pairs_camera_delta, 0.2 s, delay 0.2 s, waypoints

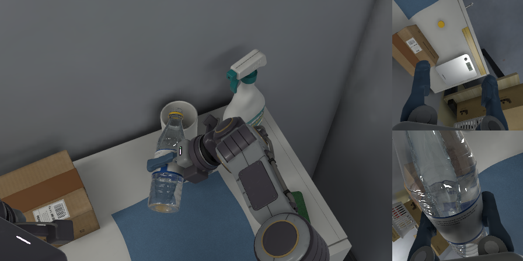R -55 79 1101, -70 36 62, 72 36 60, 61. L -236 166 727, 3 53 85, -29 81 -50, 72. Base. Camera 1086, 0 -54 -84

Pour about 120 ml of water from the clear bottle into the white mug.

R: position x=+1 y=-2 z=-3 rotation rx=-0.9 ry=-0.3 rz=+0.2 grip=-16 | L: position x=+0 y=+0 z=+0 | base forward=+0 left=+0 turn_left=+0.0
